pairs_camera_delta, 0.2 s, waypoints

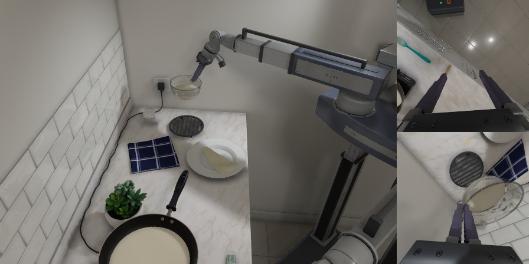R -19 -256 1602, -44 67 59, -57 30 -76, 4. L 223 453 728, -1 79 61, 64 47 -60, 80. Camera 1033, 1 -79 -61

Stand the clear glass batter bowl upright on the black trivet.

R: position x=+0 y=+2 z=+1 rotation rx=+0.0 ry=-0.1 rz=+0.1 grip=-4 | L: position x=+0 y=+2 z=+1 rotation rx=+0.0 ry=+0.0 rz=+0.0
